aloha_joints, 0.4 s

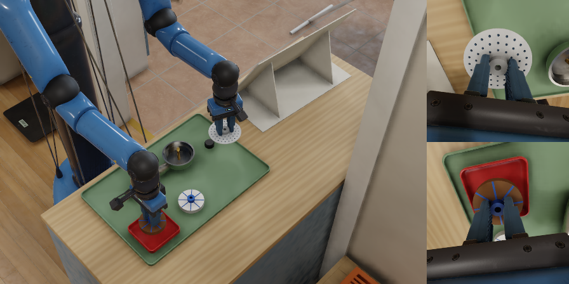R joints -3 26 64 0 -90 -87, 592 -190 77, 0 0 -100, -100 0 0, 21. L joints -6 11 88 0 -100 164, 505 170 90, 0 0 -100, -38 -92 0, 26. Torso joints 831. Base. Camera 1335 -650 1379, -48 44 -76, 69 73 -1
[-0.105, 0.197, 1.541, 0.002, -1.738, 2.855, 0.28, -0.050, 0.459, 1.115, -0.001, -1.570, -1.521, 0.22, 0.831, 0.000, 0.000, 0.000]

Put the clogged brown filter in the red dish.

[-0.104, 0.198, 1.541, 0.003, -1.739, 2.855, 0.00, -0.051, 0.469, 1.041, -0.001, -1.508, -1.520, 0.00, 0.831, 0.000, 0.000, 0.000]
